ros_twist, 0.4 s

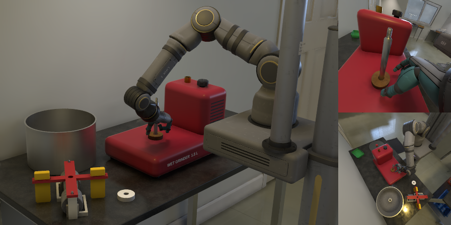R 428 111 116, 44 -23 -87, -45 -89 1, 38, tips 13 4 106, 13 73 106, 5 36 62. Base. Camera -670 1234 731, 65 -69 -33, -72 -69 4

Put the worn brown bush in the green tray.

twist: {linear: {x: 0.041, y: -0.021, z: -0.035}, angular: {x: 0.00, y: 0.00, z: 0.00}}
gripper: {position: 0.046}
thumb: {thumb_x: 0.000, thumb_y: -0.045, thumb_z: -0.001}
index: {index_x: 0.000, index_y: 0.047, index_z: -0.001}
middle: {middle_x: 0.000, middle_y: -0.001, middle_z: 0.005}
cmd_vel: {linear: {x: 0.000, y: 0.000}, angular: {z: 0.000}}
